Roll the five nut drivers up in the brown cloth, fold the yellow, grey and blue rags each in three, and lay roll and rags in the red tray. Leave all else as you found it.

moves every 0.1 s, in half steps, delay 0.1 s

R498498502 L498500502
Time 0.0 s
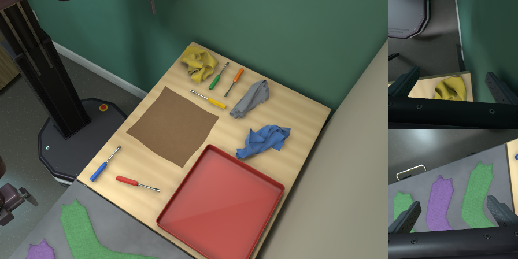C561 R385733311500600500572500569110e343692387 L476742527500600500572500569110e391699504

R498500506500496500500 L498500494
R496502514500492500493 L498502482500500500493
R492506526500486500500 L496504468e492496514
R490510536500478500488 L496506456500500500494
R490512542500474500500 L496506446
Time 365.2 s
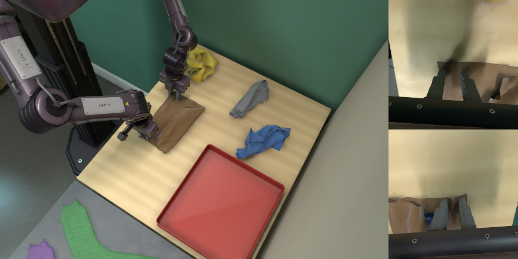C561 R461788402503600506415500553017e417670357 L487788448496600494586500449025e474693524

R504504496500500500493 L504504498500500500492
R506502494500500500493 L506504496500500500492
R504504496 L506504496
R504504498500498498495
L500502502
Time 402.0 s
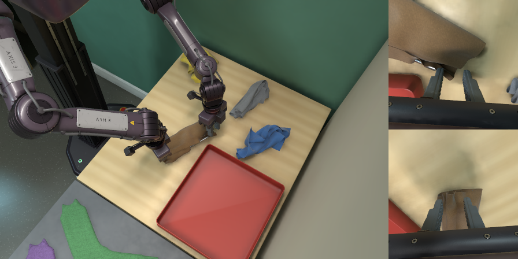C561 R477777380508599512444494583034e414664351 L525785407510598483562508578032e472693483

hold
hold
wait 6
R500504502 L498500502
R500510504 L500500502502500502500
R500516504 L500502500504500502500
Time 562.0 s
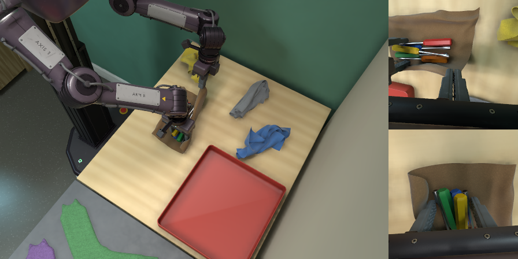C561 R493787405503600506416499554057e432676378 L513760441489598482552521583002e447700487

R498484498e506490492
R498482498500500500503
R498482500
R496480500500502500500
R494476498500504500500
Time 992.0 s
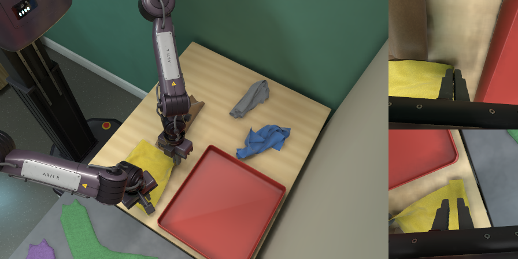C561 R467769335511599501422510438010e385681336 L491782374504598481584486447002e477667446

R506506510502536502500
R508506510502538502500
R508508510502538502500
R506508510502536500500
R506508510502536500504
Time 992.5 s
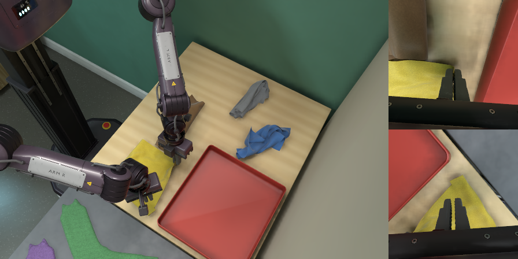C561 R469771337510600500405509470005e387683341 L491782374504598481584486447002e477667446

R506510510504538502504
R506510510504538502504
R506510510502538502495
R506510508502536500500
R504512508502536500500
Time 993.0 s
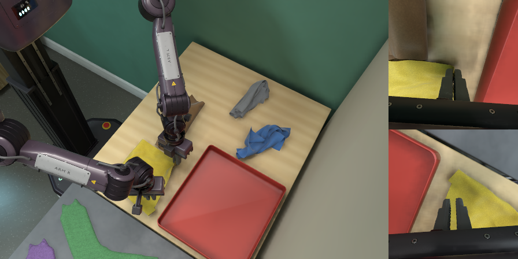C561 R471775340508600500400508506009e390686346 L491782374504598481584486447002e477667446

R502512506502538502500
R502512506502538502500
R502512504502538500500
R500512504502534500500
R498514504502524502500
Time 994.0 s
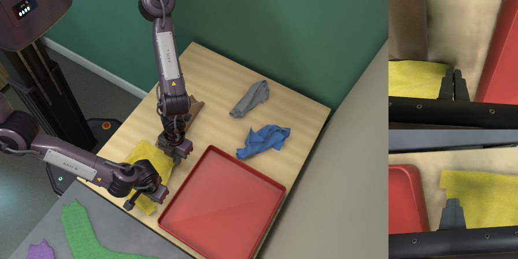C561 R473784341505600498414506551000e394688353 L491782374504598481584486447002e477667446

R498514502498504500500
R498508502498504500500
R496502502500502500500
hold
hold
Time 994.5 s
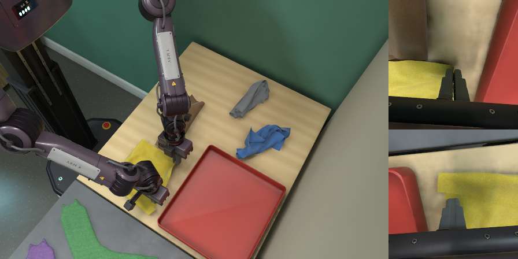C561 R473787341504600497416505554000e396687354 L491782374504598481584486447002e477667446

hold
hold
R496498500
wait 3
R496498500
R494498496
R492496492
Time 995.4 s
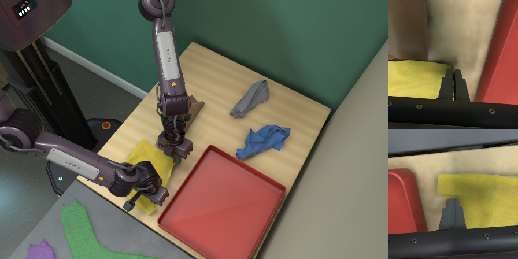C561 R472788340504600497416506554000e396687354 L491782374504598481584486447002e477667446

R490496492
R490498490
R490498488
R490496488
R488498490
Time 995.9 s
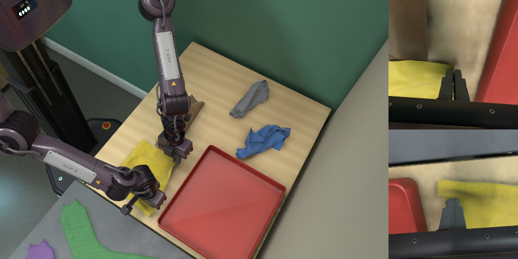C561 R470788337504600497416505554000e394687352 L491782374504598481584486447002e477667446

R490498492
R494498494
hold
hold
hold
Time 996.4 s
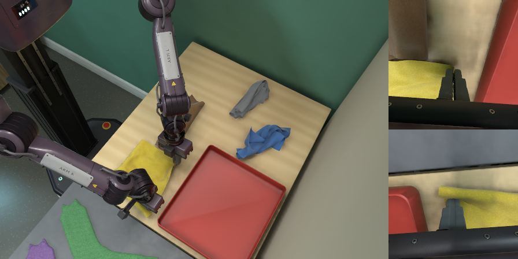C561 R469788335504600497416505554000e393687351 L491782374504598481584486447002e477667446

R496496500
R494496498
R490498494
R488496490
R488496488
R488496488
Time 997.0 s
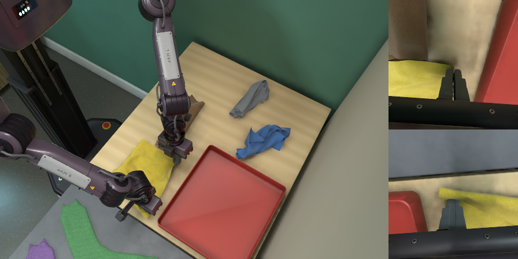C561 R467787333504600497416505554000e392687350 L491782374504598481584486447002e477667446

R490496488
R490494488
R490494488
R490496490
R490496492502500500500
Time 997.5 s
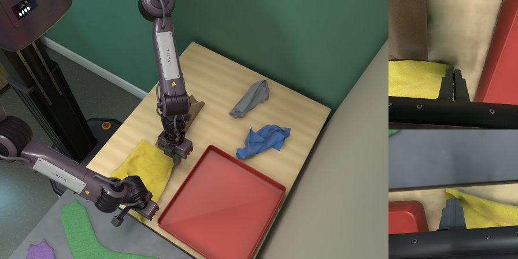C561 R465787329505600497416506554000e390687348 L491782374504598481584486447002e477667446

R492496496
hold
hold
R496498498
R492498494
R488498488
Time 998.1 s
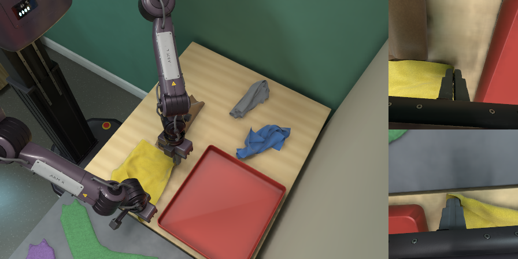C561 R464787327504600498416505554000e389687347 L491782374504598481584486447002e477667446

R484498488498500500500
R482498494
R484498502
R484498508
R482498512
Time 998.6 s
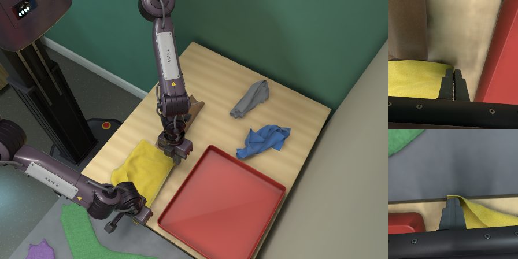C561 R460787325504600497416505554000e386687346 L491782374504598481584486447002e477667446

R480498516e480510508
R478498516
R478498516
R480498514
R482498516
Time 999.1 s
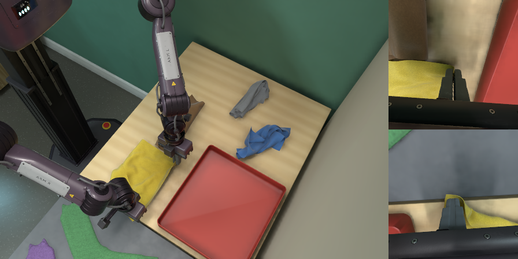C561 R455787328504600497416505554000e379690347 L491782374504598481584486447002e477667446

R482498518
R484498518
R484498518
R486498518
R486498518
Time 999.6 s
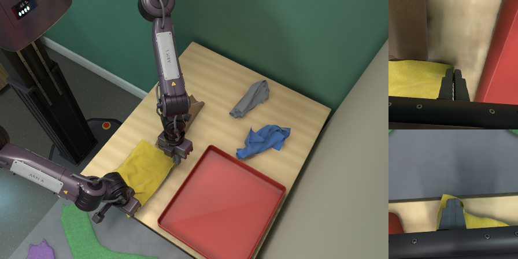C561 R451787332505600497416506554000e373692348 L491782374504598481584486447002e477667446

R490498514
R494498512
hold
hold
hold
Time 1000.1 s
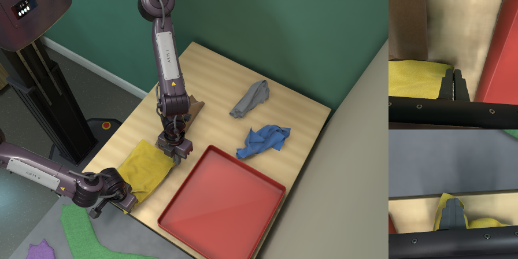C561 R448787335504600497416505554000e370692349 L491782374504598481584486447002e476667445

hold
hold
R500498502
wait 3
R500494502
R500488502500500500510
R500482502500500500506
R500476500500500500513
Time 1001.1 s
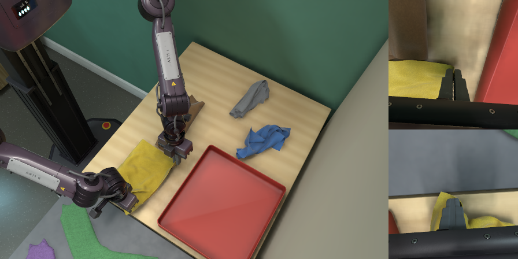C561 R449785335505600497416505554000e371692348 L491782374504598481584486447002e477667446

R502474498
R504474496500500500523
R508478494
R510480494500500500530
R508484496
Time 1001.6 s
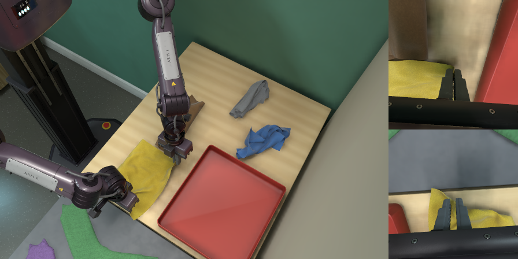C561 R451779333505600497416505554016e371692348 L491782374504598481584486447002e477667446

R506488496
hold
hold
hold
R504500504500502500500
R510504506500506500500
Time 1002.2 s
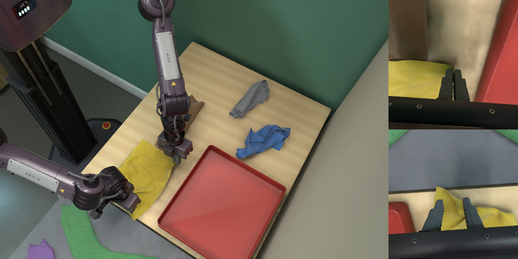C561 R452777332505600497416505554032e372692348 L491782374504598481584486447002e477667446

R518506506500512502500
R522508506502514502503
R526508508502516502500
R526510508502518502500
R526510510502518502500
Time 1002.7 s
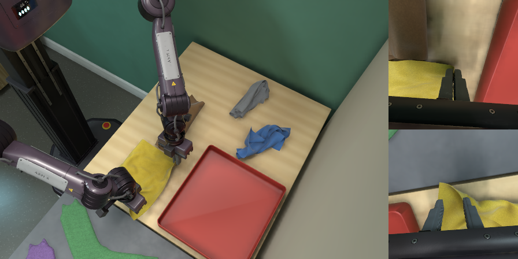C561 R457780333503600498422503562032e379692350 L491782374504598481584486447002e477667445

R524508508502516502500
R518504506500512502500
R512502506500508502500
hold
R500498502
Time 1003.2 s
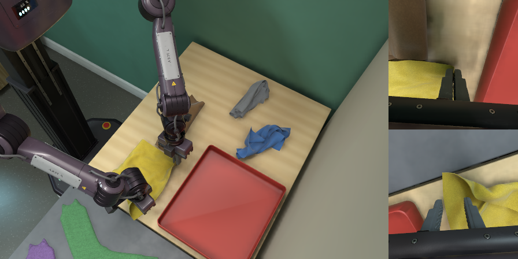C561 R463782335500600500431500572035e387690352 L491782374504598481584486447002e477667446

hold
hold
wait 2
R496500500
R494504496
R490508494
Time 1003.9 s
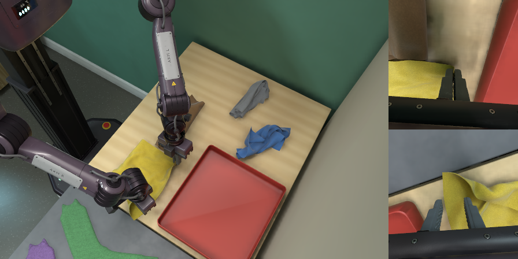C561 R463783335500600500431500572035e387690352 L491782374504598481584486447002e477667446

R490510494
R492514498
R496514500
R500512502
R500508502
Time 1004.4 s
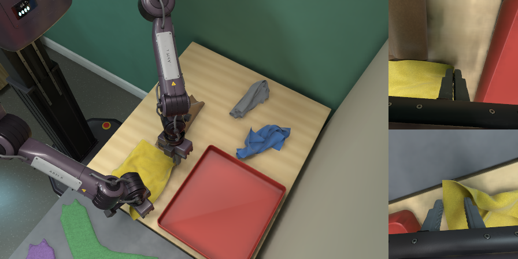C561 R461787333500600500431500572035e387690352 L491782374504598481584486447002e477667446

hold
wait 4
R498500504
R498502504
R498504502
hold
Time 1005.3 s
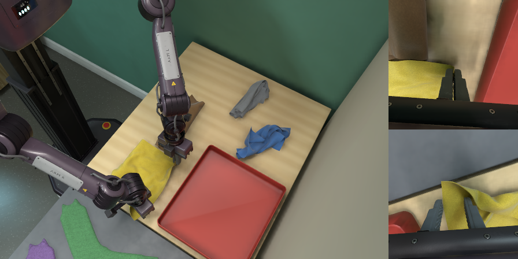C561 R461788333500600500431500572035e388690352 L491782374504598481584486447002e477667446

R496504504500500500496
R496504506
R494504506500500500490
R492504508
R492502508500500500493
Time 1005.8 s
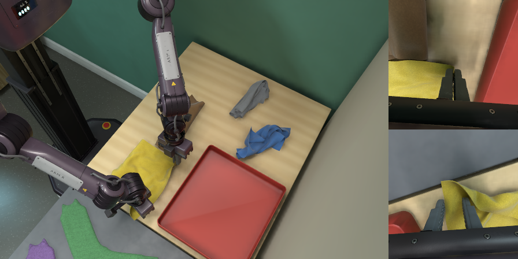C561 R461788333500600500431500572025e388690352 L491782374504598481584486447002e476667445

R492504508
R492504508500500500495
R490504508
R492504508500500500496
R492504508
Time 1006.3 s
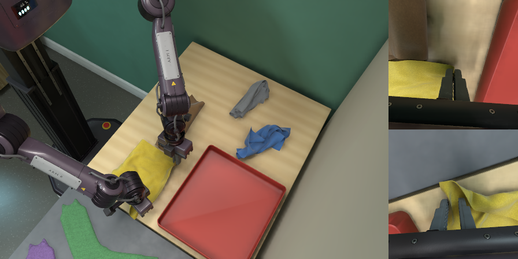C561 R460788335501600500431501572013e386690352 L491782374504598481584486447002e476667445

R492504506500500502494
R490504508500500502494
R490506510
R488506510
hold
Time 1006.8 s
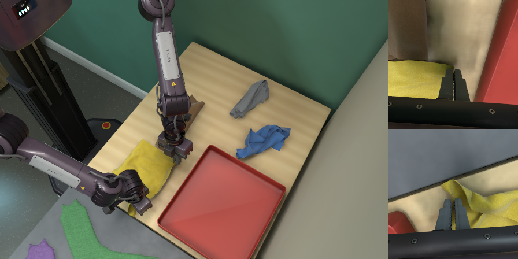C561 R460788335500600500431500572005e385691352 L491782374504598481584486447002e476667445

R490504506
R492506504
R494506504
hold
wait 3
R496500502
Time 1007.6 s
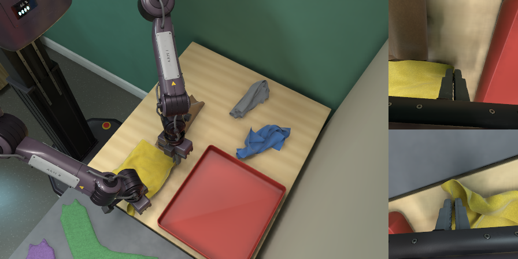C561 R459788336500600500431500572005e384691353 L491782374504598481584486447002e476667445

R496502502
R496502502
R496500502500502500495
R496498502
hold
R498496502
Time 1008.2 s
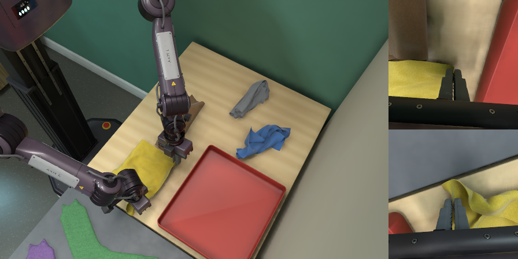C561 R459788336500600500431500573004e384692353 L491782374504598481584486447002e477667446

hold
hold
hold
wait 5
R498488500500498498500 L496488504
R500478496500494496500 L494476504500500498500
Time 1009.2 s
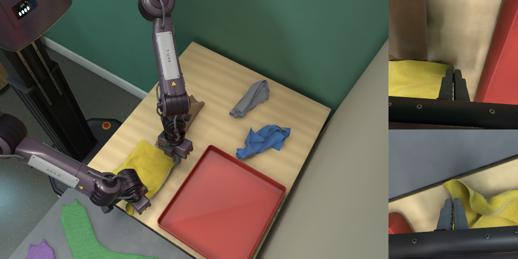C561 R458787336500600500431500573002e384692353 L491782374504598481584486447002e477667446

R500466494498492492500 L494466506500500496500
R502458492496490490500 L492460506500500496500
R502452490494488488500 L492454506500500496500
R504448492496486488500 L492452506500500494500
R502448492496486488500 L494452504498498494500
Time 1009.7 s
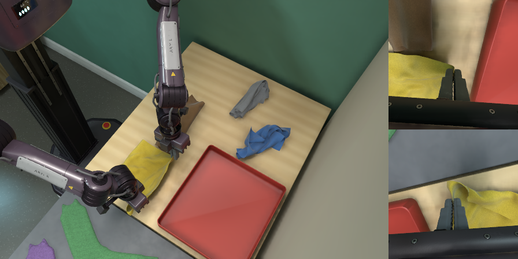C561 R459777334509600497425509566002e377692350 L489772375508598481583483447002e482662451

R502448492494486488500 L496450504498498494500
R502446496494490486500 L496450504498500494500
R502444498492492486500 L496448502496500492500
R500446498490494488500 L498448502496498488500e516472508
R500446500490496488500 L498446502496498486500
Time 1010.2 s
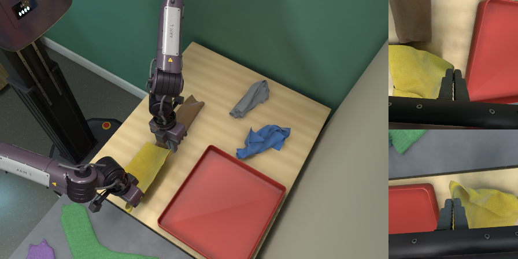C561 R460762332522597493421522557002e367692347 L489758375515596478582475448002e488657456

R500446498490496486500 L498446502494500488500
R500446498490496486500 L500446500494500488500
R500446500490496488500 L500446502494500488500
R500446500490496488500 L498446502494500488500
R502446500492496488500 L500446502494498488500
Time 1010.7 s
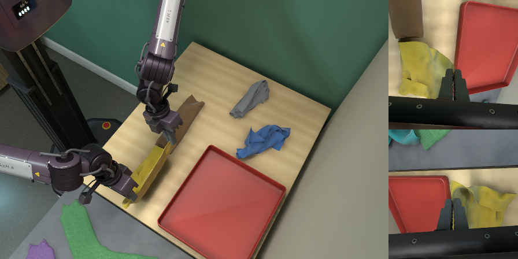C561 R460748331534593485422537551002e359691345 L489743375527593473578463450002e491650460

R504446498492498488500 L500446500494498488500
R506446496492500488500 L504448498494500488500e506476500
R506448496492500490500 L506450498494500488500e504474496
R510448494492500490500 L510448494494498488500
R512448492494500490500 L512448492494498488500
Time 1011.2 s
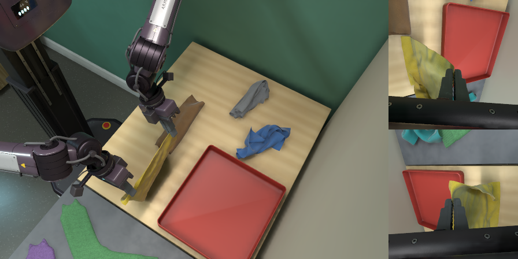C561 R462733330544587479426548547002e354689342 L490729374537587469574452453002e494644461

R514450492494500490500 L514450492496500490500
R514456494494500490500 L514456492496500490500
R510464494494500492500 L512466494496500492500
R506474496496500494500 L506476498496500494500
Re508504504 L502486500
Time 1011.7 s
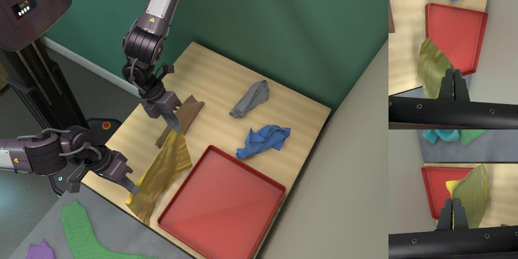C561 R465722327551582474430557544002e354687341 L493718371545582465570444456002e494639461

R500494502
L500498502
hold
hold
hold
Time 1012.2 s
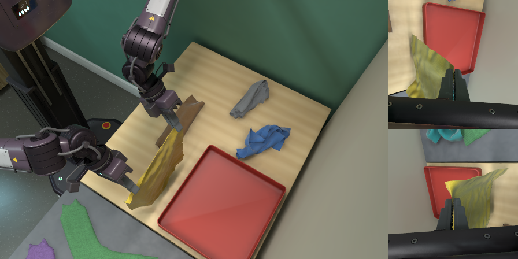C561 R466721327551582474431557544002e355688341 L494717371545582465569443456002e495639461

hold
hold
hold
hold
hold
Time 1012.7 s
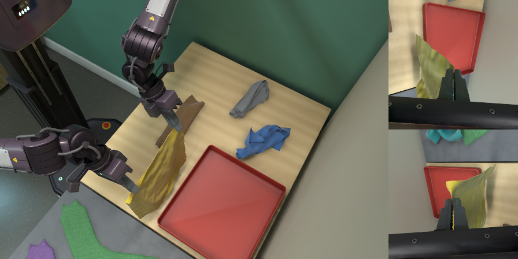C561 R466721327551582474431557544002e355688341 L494717371545582465569443456002e495639461

hold
hold
hold
hold
hold
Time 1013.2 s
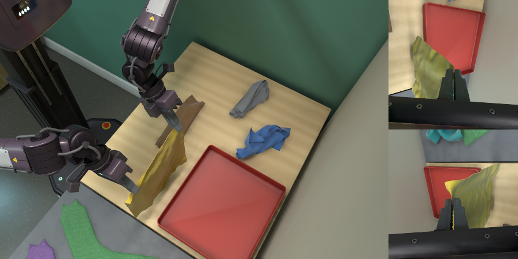C561 R466721327551582474431557544002e354688341 L494717371545582465569443456002e495639461

hold
hold
hold
hold
hold
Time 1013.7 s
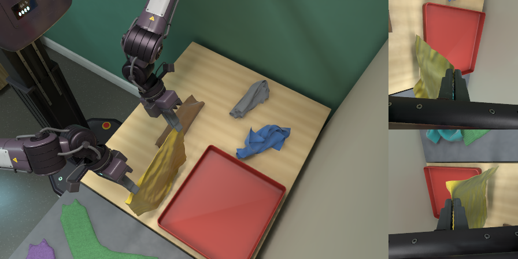C561 R466721327551582474431557544002e355688341 L494717371545582465569443456002e495639461

hold
hold
hold
hold
hold
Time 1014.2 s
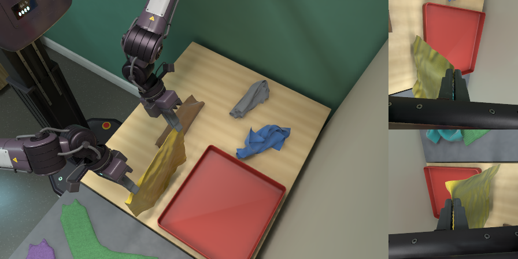C561 R466721327551582474431557544002e355688341 L494717371545582465569443456002e495639461

hold
hold
hold
hold
R496502506 L494504506
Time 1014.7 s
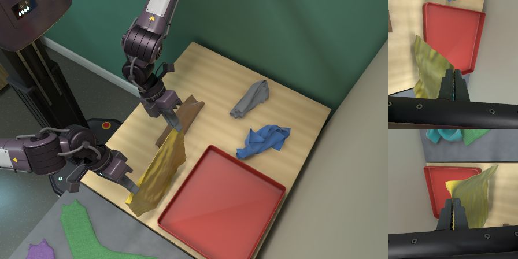C561 R466721327551582474431557544002e355688341 L494717371545582465569443456002e495639461

R490508508500500502500 L490508508500500502500
R484512512502500504500 L484514512502500502500
R478516514502500504500 L480518514502500504500
R476518516502500504500 L476522516502500504500
R474518516502498504500 L474522518504500504500
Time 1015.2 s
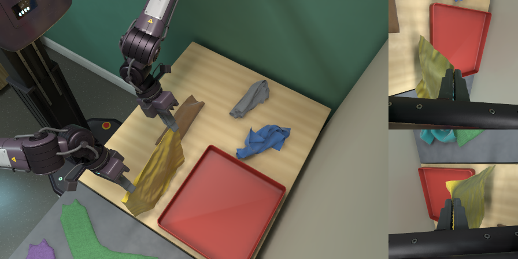C561 R462725329549584475429555545002e352688342 L490721373543583466571445455002e494641461

R472518518502498504500 L472520518504500504500e498506494
R472516518502500504500 L472518520502500504500
R472514518502500506500 L472516520502500504500
R472512520504500506500 L474514522504500506500
R472512520504500506500 L472512520504500506500
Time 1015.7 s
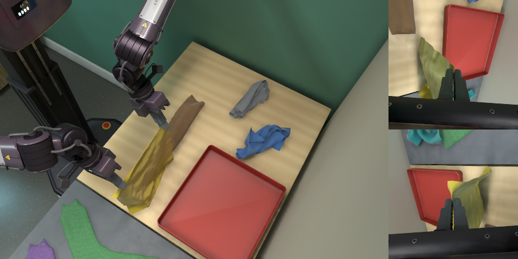C561 R455730333545586477427550546002e347688343 L483726378540586468573449454002e494643461

R472512520502500506500 L472510520504500506500
R470510522502500506500 L470510522504500504500
R470508522504500506500 L470510522504498506500
R470508522504500506500 L470510522504500506500
R470508522504500506500 L470508520504500506500
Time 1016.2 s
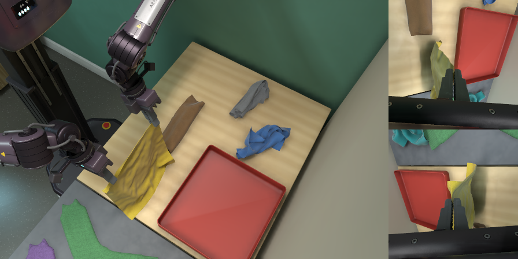C561 R447733338541589480424545547002e343688346 L475729383535589472576455452002e493646461

R468508522504500506500 L468508522504500506500
R468506522504500506500 L468506522504500506500
R468506520502500506500 L470504522e500498496
R472504518502500506500 L472502520502500504500e502486492
R478502516502500504500 L476500516502500504500e502482490
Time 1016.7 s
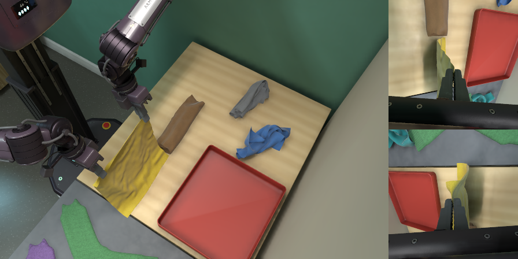C561 R439735343536592483422539549002e339688348 L467731388531592475577460451002e492648460

R484502512502500502500 L484500514502500504500e502484492
L492500508502500502500
hold
R500498504
hold
